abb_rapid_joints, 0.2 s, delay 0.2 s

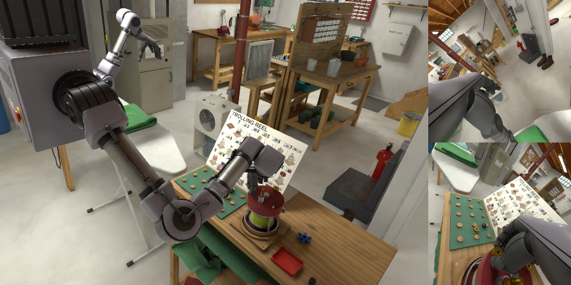R joints 7 51 105 74 -75 -34, 477 -420 160, 0 0 -100, 69 72 0, 18, tips 15 29 125, 22 62 126, 5 63 126, -11 40 66, -27 37 59. L joints 53 27 97 28 -112 3, 593 425 416, 0 0 -100, -100 0 0, 96, tips 15 12 123, 26 -105 124, 5 -106 125, -16 -106 122, -40 -102 103. Torso joints 804. Base. Camera -188 -869 805, 61 61 -51, 73 -68 7
T_ROB_R: MoveAbsJ [7.2,50.7,105.1,73.7,-75.3,-33.7], vmax, fine, tool0;
T_ROB_R: g_MoveTo 18.1;
T_ROB_R: Set_thumb [14.9,29.3,124.8];
T_ROB_R: Set_index [21.8,62.1,125.8];
T_ROB_R: Set_middle [5.0,62.9,125.7];
T_ROB_R: Set_ring [-11.3,39.9,66.1];
T_ROB_R: Set_little [-27.0,37.5,59.4];
T_ROB_L: MoveAbsJ [52.9,27.1,96.8,28.2,-111.9,3.3], vmax, fine, tool0;
T_ROB_L: g_MoveTo 96.0;
T_ROB_L: Set_thumb [15.0,12.0,123.1];
T_ROB_L: Set_index [25.9,-105.4,124.4];
T_ROB_L: Set_middle [5.0,-106.2,125.3];
T_ROB_L: Set_ring [-16.1,-106.4,121.7];
T_ROB_L: Set_little [-39.7,-102.0,103.2];
Set_torso [803.7];
Set_base [0.0,0.0,0.0];

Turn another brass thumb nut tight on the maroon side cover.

T_ROB_R: g_MoveTo 0.2;
T_ROB_R: Set_thumb [16.9,50.7,117.3];
T_ROB_R: Set_index [20.8,51.9,121.8];
T_ROB_R: Set_middle [5.0,52.6,121.0];
T_ROB_R: Set_ring [-11.3,39.9,63.1];
T_ROB_R: Set_little [-27.0,37.5,56.1];
T_ROB_L: Set_thumb [15.0,11.9,123.1];
Set_base [0.2,-0.2,0.0];
